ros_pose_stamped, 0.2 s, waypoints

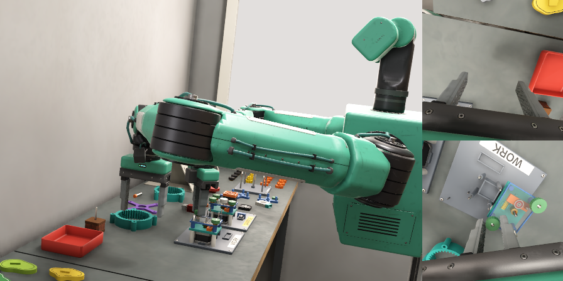R 496 -54 85, 0 -1 -100, -64 77 -1, 25. L 578 162 129, 0 0 -100, 100 0 0, 80. Base. Camera 156 1282 493, 23 -96 -15, -96 -25 10
right_pose: {position: {x: 0.4962, y: -0.0544, z: 0.0847}, orientation: {x: 0.339, y: -0.941, z: 0.005, w: 0.001}}
right_gripper: {position: 0.0251}
left_pose: {position: {x: 0.5782, y: 0.1617, z: 0.1290}, orientation: {x: 0.707, y: 0.707, z: 0.002, w: 0.000}}
left_gripper: {position: 0.0801}
base: {forward: 0.0000, left: 0.0000, turn_left: 0.000}

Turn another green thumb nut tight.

right_pose: {position: {x: 0.4962, y: -0.0545, z: 0.0839}, orientation: {x: 0.556, y: -0.831, z: 0.004, w: 0.000}}
right_gripper: {position: 0.0170}
left_pose: {position: {x: 0.5780, y: 0.1618, z: 0.1280}, orientation: {x: 0.707, y: 0.707, z: 0.002, w: -0.001}}
